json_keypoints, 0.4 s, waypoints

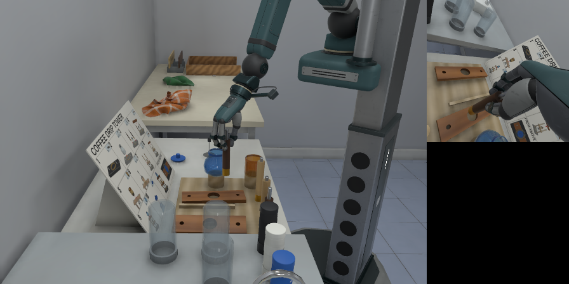R 179 536 199, 0 0 -100, 25 97 0, 15, tips 15 31 124, 24 60 126, 7 61 125. Base. Camera -367 1358 600, 54 -75 -37, -81 -59 2
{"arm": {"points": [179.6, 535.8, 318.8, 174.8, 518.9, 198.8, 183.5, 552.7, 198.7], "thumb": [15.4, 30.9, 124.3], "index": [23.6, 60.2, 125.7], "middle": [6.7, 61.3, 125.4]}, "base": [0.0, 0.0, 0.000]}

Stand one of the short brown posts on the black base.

{"arm": {"points": [330.3, 519.2, 350.1, 326.0, 510.3, 230.1, 336.0, 528.3, 230.1], "thumb": [15.6, 40.5, 122.2], "index": [22.6, 55.4, 124.3], "middle": [6.5, 56.3, 123.4]}}
